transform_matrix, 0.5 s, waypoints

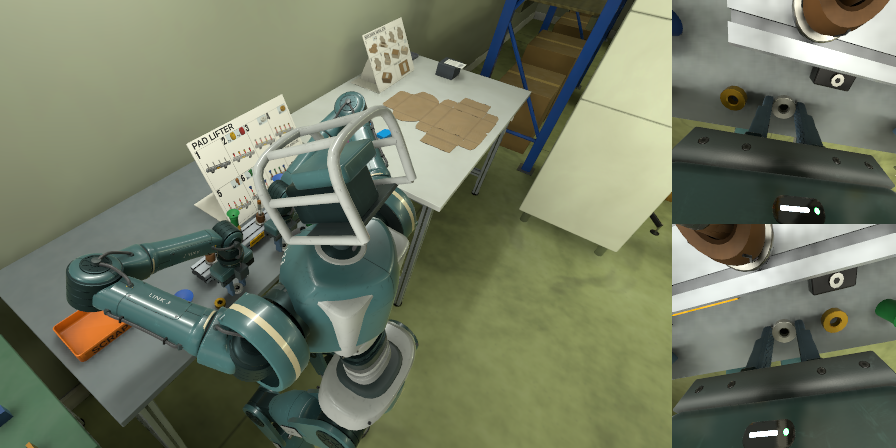R 325 -160 834, 0 0 -100, -1 -100 0, 31. L 323 41 833, 0 0 -100, -1 -100 0, 31. Base. Camera -217 431 1734, 37 -60 -71, -81 -58 7
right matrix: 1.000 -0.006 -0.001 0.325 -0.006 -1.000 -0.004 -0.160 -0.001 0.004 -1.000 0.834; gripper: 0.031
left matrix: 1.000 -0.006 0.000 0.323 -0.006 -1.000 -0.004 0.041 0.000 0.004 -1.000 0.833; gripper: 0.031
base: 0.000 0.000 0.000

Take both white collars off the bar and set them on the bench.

right matrix: 1.000 -0.005 -0.002 0.325 -0.005 -1.000 -0.004 -0.160 -0.002 0.004 -1.000 0.832; gripper: 0.046
left matrix: 1.000 -0.006 -0.001 0.323 -0.006 -1.000 -0.003 0.042 -0.001 0.003 -1.000 0.831; gripper: 0.046
